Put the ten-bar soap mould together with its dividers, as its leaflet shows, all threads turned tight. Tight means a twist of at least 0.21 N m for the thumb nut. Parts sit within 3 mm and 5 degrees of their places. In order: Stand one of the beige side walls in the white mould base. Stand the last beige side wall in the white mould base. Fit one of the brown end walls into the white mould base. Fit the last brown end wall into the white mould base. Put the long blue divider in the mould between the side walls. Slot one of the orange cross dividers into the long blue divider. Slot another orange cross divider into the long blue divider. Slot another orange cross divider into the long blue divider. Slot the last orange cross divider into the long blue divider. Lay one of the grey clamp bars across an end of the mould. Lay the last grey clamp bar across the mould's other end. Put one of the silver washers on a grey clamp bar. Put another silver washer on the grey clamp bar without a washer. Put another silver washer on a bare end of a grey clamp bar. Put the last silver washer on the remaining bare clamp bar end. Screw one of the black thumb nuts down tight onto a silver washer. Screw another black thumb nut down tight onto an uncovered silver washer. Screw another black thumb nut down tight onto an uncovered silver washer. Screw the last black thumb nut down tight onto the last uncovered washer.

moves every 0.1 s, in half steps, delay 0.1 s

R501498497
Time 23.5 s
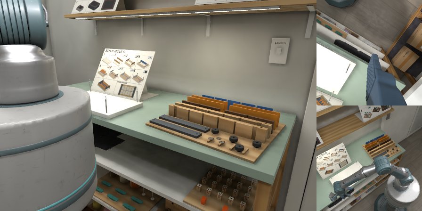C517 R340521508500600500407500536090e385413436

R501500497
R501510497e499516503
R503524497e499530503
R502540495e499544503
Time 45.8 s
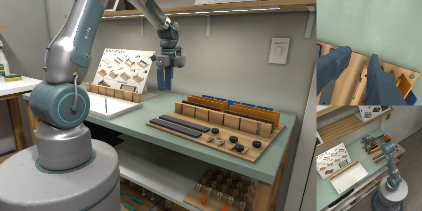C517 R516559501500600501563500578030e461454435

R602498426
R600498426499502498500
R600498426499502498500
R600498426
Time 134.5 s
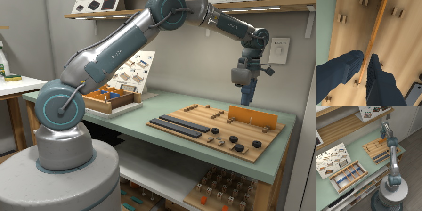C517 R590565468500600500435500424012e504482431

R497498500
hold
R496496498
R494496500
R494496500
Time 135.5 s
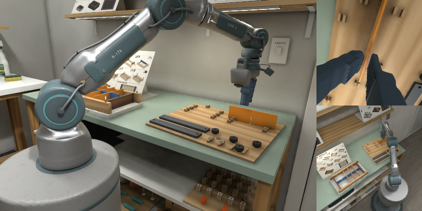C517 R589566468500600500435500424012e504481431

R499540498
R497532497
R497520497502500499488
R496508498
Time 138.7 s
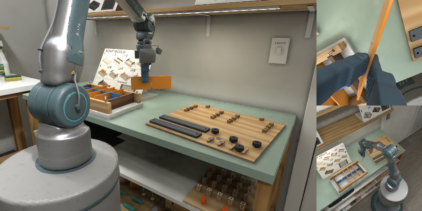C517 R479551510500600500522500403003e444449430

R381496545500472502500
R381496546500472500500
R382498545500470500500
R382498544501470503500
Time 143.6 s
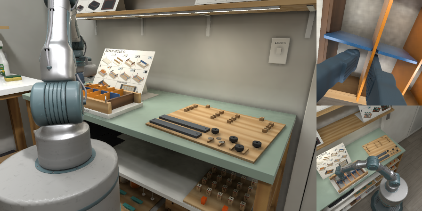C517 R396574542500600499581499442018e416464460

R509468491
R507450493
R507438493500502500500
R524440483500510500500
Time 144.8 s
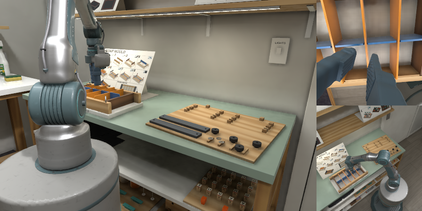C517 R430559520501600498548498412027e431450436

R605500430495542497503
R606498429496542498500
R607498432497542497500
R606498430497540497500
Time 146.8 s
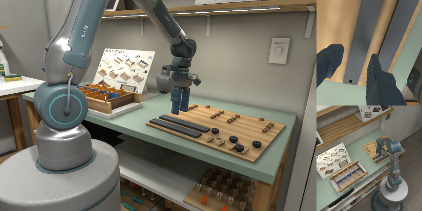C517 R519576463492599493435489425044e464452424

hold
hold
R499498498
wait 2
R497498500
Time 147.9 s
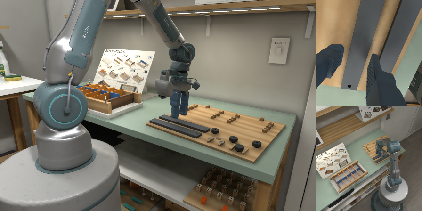C517 R518579463493599493435490425044e465452425

R496528498
R496532498
R496522498
R496512498
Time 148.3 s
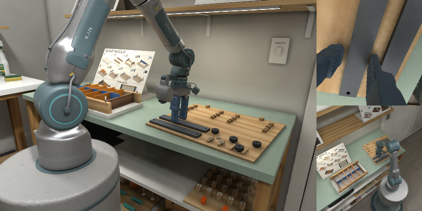C517 R518584463493599493435490425044e468454427

R497502500500500500460
R499498498500500500460
R499498498500500500460
R497498497500500500461
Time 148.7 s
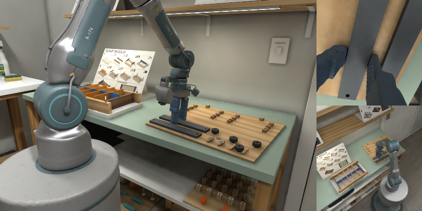C517 R518585463493599493435490425035e468454427

hold
R497498500
R497494500
R497472500
R496448501500498500500
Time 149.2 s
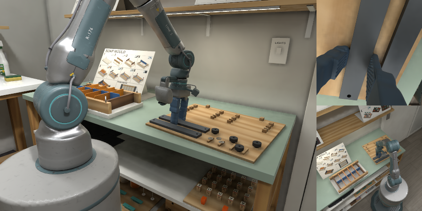C517 R518585463493599492435489425035e468454427

R478438511500484500500
R457444524499468498500
R433454538499450498500
R418460547500438500500
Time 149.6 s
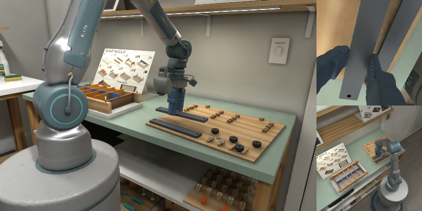C517 R514575465494599492443490418035e460451424

R409464551501430502500
R409462553501430502500
R408462552501430502500
R408464553500430502500
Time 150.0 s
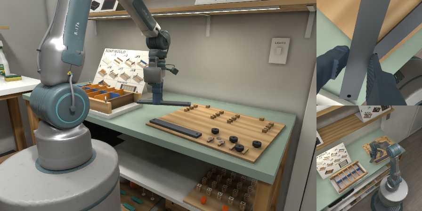C517 R495566477500599489492489401035e446447422

R407466553502428502500
R407470554502428502500
R409478554501430502500
R410488555502430501500
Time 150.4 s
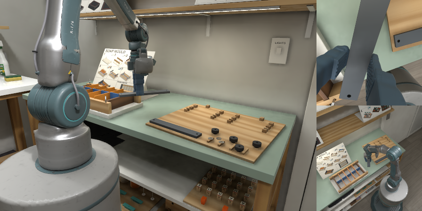C517 R476560487505599490542489410035e439446421

R418494551502436501500
R428498542500444503500
R449504530500462503500
R471508516503478503500
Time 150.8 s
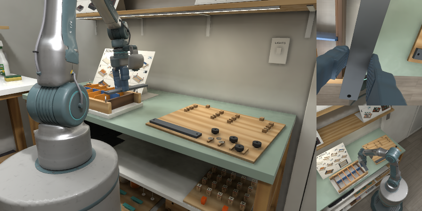C517 R460559497509599492576489436035e436446423

R489508506
R497502500501498502500
hold
hold
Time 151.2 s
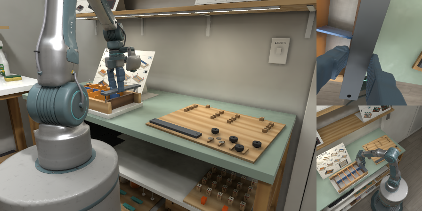C517 R458561499508599494579490440035e436446424

hold
hold
R502496499
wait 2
R500498497
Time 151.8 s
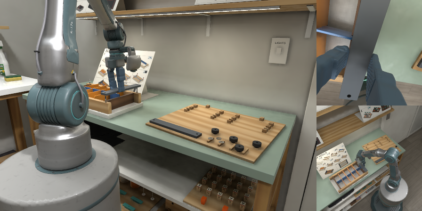C517 R458561499508599494579490440035e436446424

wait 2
R500500497500498500500
R502500496499496498500
R502500496
R499500498
R499504498
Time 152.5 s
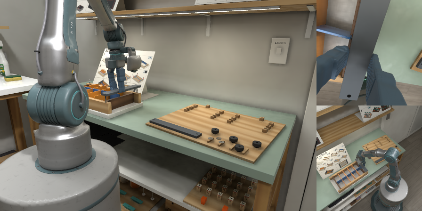C517 R458561498509599493580489442035e436446425

R499508498
R500506497
hold
hold
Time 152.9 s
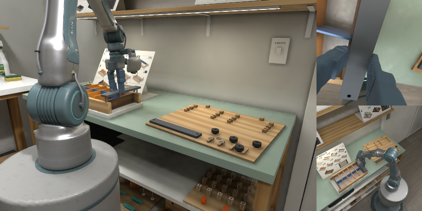C517 R458563499509599493580489442035e436447426

hold
R499506498
R499514498
R500520497
R500520497
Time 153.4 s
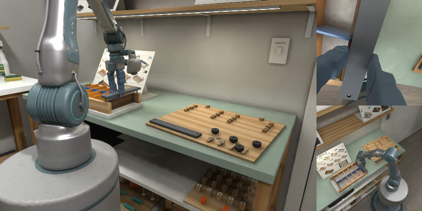C517 R458565498509599493580489442035e436447426

R500518497
R499514498
hold
hold
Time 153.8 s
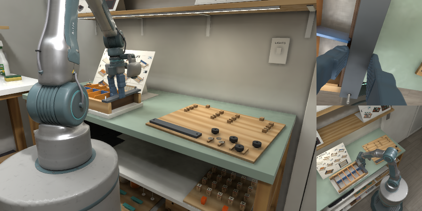C517 R458569498509599493580489442035e437448429

hold
R500498497
R500500497502500499510
R500500497502500499509
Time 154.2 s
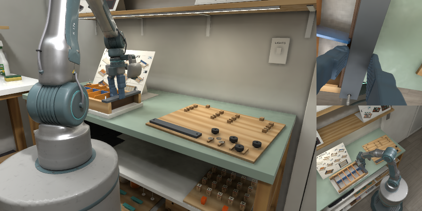C517 R458569498508599493580489442035e437448429

hold
hold
R499492498
R500472497
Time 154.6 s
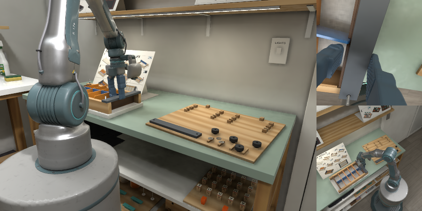C517 R458569498509599493580489442044e437447429

R507450492500502500500
R525446477500520500500
R547456456500542500500
R567476433500564500500
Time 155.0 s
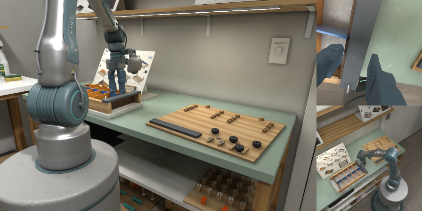C517 R460562497509599493578489438044e436446424

R581490419500578500500
R589500412500586500500
R590500411500586500500
R589502413498586499500
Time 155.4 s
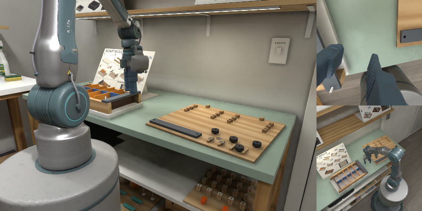C517 R478559480502600491530490405044e439445414

R588500414499586498500
R587500412498588498500
R588504413498586498500
R582522421498580499500
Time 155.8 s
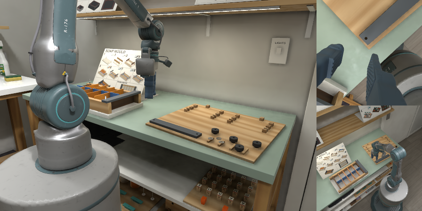C517 R496559462496600491470491405044e443445411

R570546433497568497500
R542572457496542498500
R516584481
R500570497499502498500
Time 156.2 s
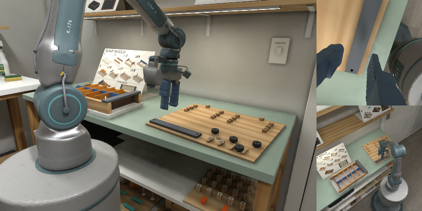C517 R508568451492599493436490424044e450446414

R497544500
R499518498500500497500
hold
hold
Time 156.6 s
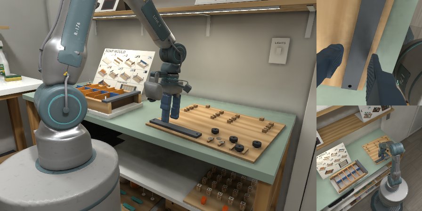C517 R508579451493599492435489425044e457448418

hold
hold
R496498498
R494498500
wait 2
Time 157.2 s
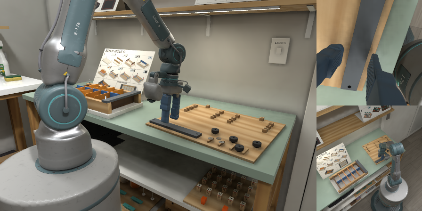C517 R508579451493599492435490425044e456448418

hold
R499512498
R497528500
R496532498
R496522498
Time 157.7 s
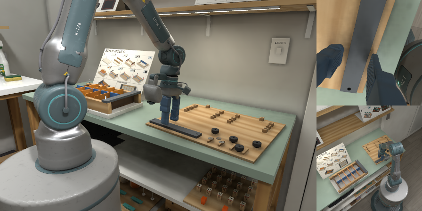C517 R508583451493599492435490425044e459449420

R497510497
R499502498500500500460
R499498498500500500460
R499498498500500500460
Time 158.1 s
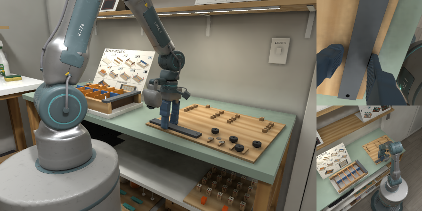C517 R508585451493599492435490425036e460450420

R497498500500500500490
R497494500500500500490
R497472500500500500490
R496448501
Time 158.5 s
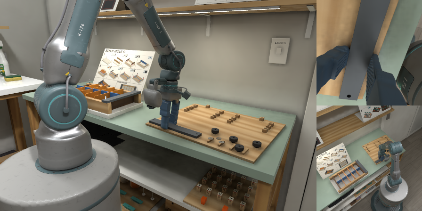C517 R508584451493599492435489425035e460450420

R478436514502494499500
R457440532500484500500
R430444554500474500500
R416448568500468500500
